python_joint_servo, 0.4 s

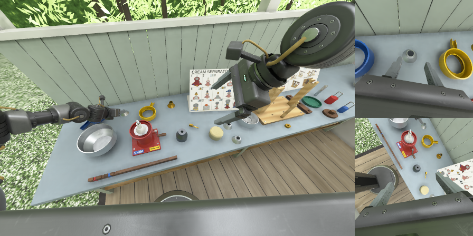R joints 169 25 -147 144 -13 12 -69, 373 -134 1204, 30 41 -86, 95 -10 28, 110. L joints 79 50 -113 87 -15 -24 -73, 678 371 849, 70 -11 -71, -15 -99 0, 58. Torso joints 759. Base. Camera 126 -3 1449, 62 -3 -78, -5 -100 0
right.servo_j([2.943, 0.444, -2.559, 2.509, -0.233, 0.201, -1.203])
right.gripper.move(0.110)
left.servo_j([1.370, 0.879, -1.977, 1.525, -0.253, -0.412, -1.282])
left.gripper.move(0.058)
torso.move(0.759)
base.move(0.000, 0.000, 0.000)

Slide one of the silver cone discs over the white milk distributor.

right.servo_j([2.943, 0.444, -2.559, 2.509, -0.232, 0.201, -1.203])
left.servo_j([1.355, 0.849, -1.967, 1.462, -0.266, -0.420, -1.250])
